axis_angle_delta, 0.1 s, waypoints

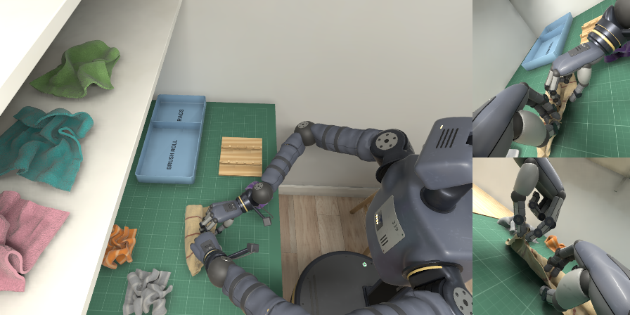R 622 -59 805, 50 32 -80, 75 30 59, 22, tips 15 28 124, 24 66 125, 6 65 125, -10 40 66, -21 39 60. L 607 19 851, 3 -18 -98, -52 83 -17, 0, tips 15 -41 123, 23 -55 124, 6 -54 124, -10 -43 56, -22 -42 51. Base. Camera 513 447 1840, 3 -63 -78, -100 -4 0

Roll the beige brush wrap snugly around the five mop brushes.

right position: 0.0 -0.4 0.0; rotation: -0.06 0.14 0.99 0.5; gripper: 2.3; thumb: 0.0 -0.1 0.0; index: 0.0 -0.1 0.0; middle: 0.0 0.0 0.0; ring: 0.0 0.0 -0.1; little: 0.0 0.0 0.0
left position: 0.0 0.0 0.0; thumb: 0.0 -0.4 -0.1; index: -0.1 0.3 -0.1; middle: 0.0 0.2 -0.1; ring: 0.0 0.0 0.0; little: 0.0 0.0 0.0
base: 0.0 0.0 -0.1
